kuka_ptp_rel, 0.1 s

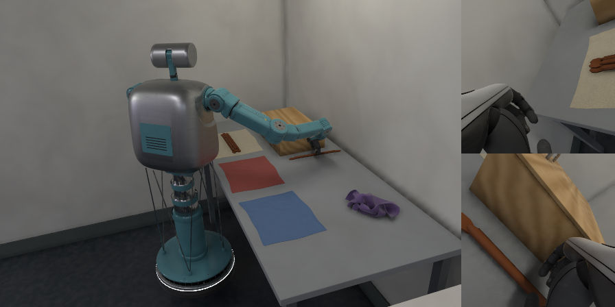R joints 12 59 8 57 92 -68 -81, 415 -609 19, 7 -9 -99, 79 61 0, 17, tips 17 25 106, 17 70 107, 6 44 74. L joints 10 11 -19 141 -3 -107 24, 389 182 113, 0 0 -100, -100 -7 0, 17, tips 17 -24 106, 17 -69 107, 7 -43 74. Torso joints 310. Base. Camera -1410 -1079 963, 79 43 -44, 44 -89 -8

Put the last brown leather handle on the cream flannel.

R: PTP_REL {A1 0.85, A2 -0.60, A3 -0.54, A4 -1.21, A5 -0.28, A6 0.20, A7 -0.91}
R: GRIP(17.0)
L: GRIP(16.5)
